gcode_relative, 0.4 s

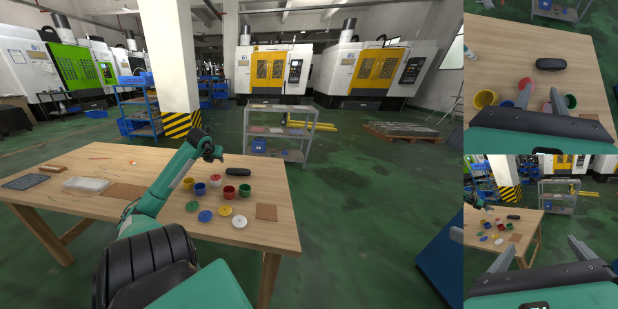R 531 -18 355, 45 81 -37, 89 -44 13, 110. L 414 668 192, 54 37 -76, 62 -78 6, 40. Camera 105 78 566, 49 74 -46, 83 -56 0

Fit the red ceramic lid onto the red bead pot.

T1 G91 G1 X0.3 Y0.2 Z-0.1
T2 G91 G1 X2.2 Y21.8 Z-58.7 A-0.7 B4.6 C11.4 S39.7
